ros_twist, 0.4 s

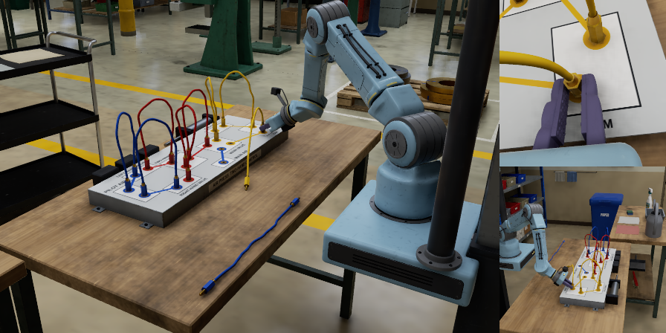R 618 -318 66, 84 0 -54, 0 -100 0, 14. Base. Camera -180 1164 685, 46 -79 -42, -86 -50 1

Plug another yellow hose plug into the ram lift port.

twist: {linear: {x: 0.001, y: 0.000, z: 0.000}, angular: {x: -0.01, y: 0.00, z: 0.02}}
gripper: {position: 0.026}
cmd_vel: {linear: {x: 0.000, y: 0.000}, angular: {z: 0.000}}
